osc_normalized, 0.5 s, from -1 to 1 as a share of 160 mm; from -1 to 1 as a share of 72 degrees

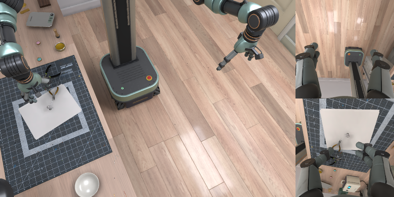R 397 -558 160, -8 0 -100, 30 -95 -3, 55, tips 0 -37 146, 12 35 147, -12 35 147. L 656 236 286, 0 0 -100, 0 -100 0, 126, tips 0 75 145, 12 -74 147, -12 -74 147. Camera 995 -356 1027, -40 22 -89, 42 91 4

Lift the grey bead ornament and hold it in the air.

[0.001, -0.045, -0.039, -0.003, -0.006, -0.104, 0.11, 0.000, 0.000, 0.000, 0.000, 0.000, 0.000, 0.000, 0.000, 0.000, 0.000, 0.000, 0.000, 0.000, 0.000, 0.000, -1.00, 0.000, 0.000, 0.000, 0.000, 0.000, 0.000, 0.000, 0.000, 0.000]
